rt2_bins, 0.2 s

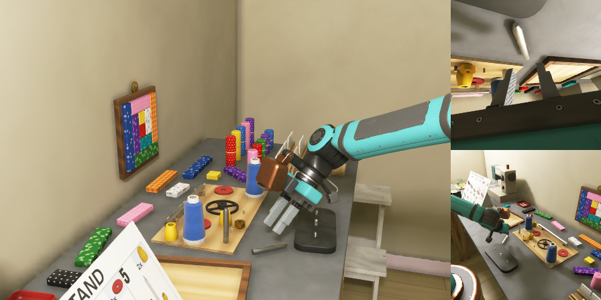R 504 -15 66, 34 54 -77, -85 53 0, 34. Base. Camera 30 867 572, 54 -78 -31, -82 -57 0

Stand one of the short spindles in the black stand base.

0 128 129 115 128 128 128 176 128 128 128
